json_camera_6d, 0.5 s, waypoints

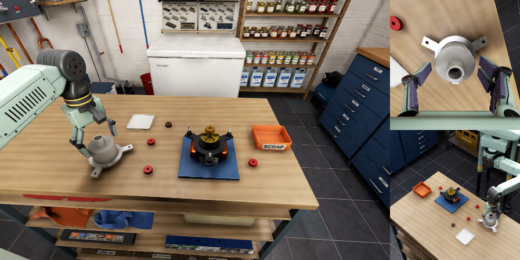R -304 38 566, 0 76 65, -55 54 -63, 93. Base. Camera 474, 0 -76 -65
{"arm": {"position": [-0.304, 0.038, 0.566], "rotation": [0.833, 0.357, -0.422, -0.553, 0.540, -0.635], "gripper": 0.093}, "base": [0.000, 0.000, 0.000]}

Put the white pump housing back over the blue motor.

{"arm": {"position": [-0.304, 0.060, 0.584], "rotation": [0.837, 0.354, -0.417, -0.547, 0.541, -0.638], "gripper": 0.069}, "base": [0.000, 0.000, 0.000]}
